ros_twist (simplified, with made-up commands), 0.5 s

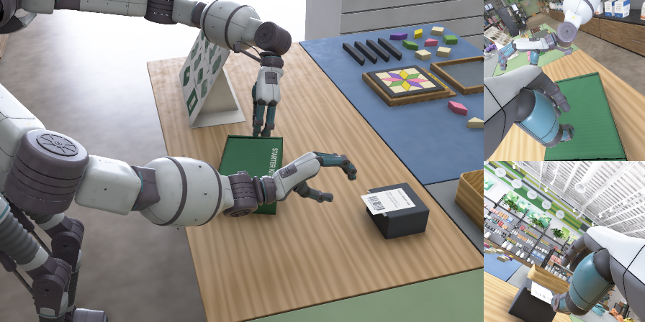R 921 -271 153, 80 17 -57, 56 12 82, 60, tips 21 18 153, 30 98 155, 6 98 154. L 740 0 155, -21 -8 -97, -15 99 -5, 25, tips 21 -35 153, 30 -81 155, 6 -80 154. Base. Camera 713 -1281 941, -1 82 -58, 100 -1 -4

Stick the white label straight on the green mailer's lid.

right_twist: {linear: {x: 0.041, y: -0.008, z: 0.002}, angular: {x: 0.00, y: -0.01, z: 0.03}}
right_gripper: {position: 0.060}
right_thumb: {thumb_x: 0.000, thumb_y: 0.000, thumb_z: 0.000}
right_index: {index_x: 0.000, index_y: 0.000, index_z: 0.000}
right_middle: {middle_x: 0.000, middle_y: 0.000, middle_z: 0.000}
left_twist: {linear: {x: 0.007, y: 0.003, z: 0.003}, angular: {x: -0.03, y: 0.01, z: -0.14}}
left_gripper: {position: 0.025}
left_thumb: {thumb_x: 0.000, thumb_y: 0.000, thumb_z: 0.000}
left_index: {index_x: 0.000, index_y: 0.000, index_z: 0.000}
left_middle: {middle_x: 0.000, middle_y: 0.000, middle_z: 0.000}
cmd_vel: {linear: {x: 0.000, y: 0.000}, angular: {z: 0.000}}
